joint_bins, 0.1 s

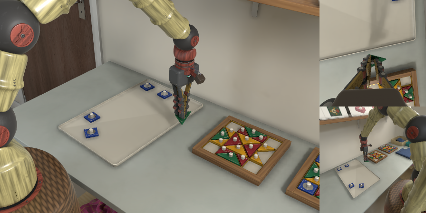R joints -5 27 28 80 0 44 -86, 662 57 87, 0 1 -100, 100 1 0, 10. Torso joints 166. Base. Camera -62 -757 832, 51 66 -56, 80 -61 1

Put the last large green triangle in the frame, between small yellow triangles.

135 132 126 123 126 131 126 14 128 128 128 128
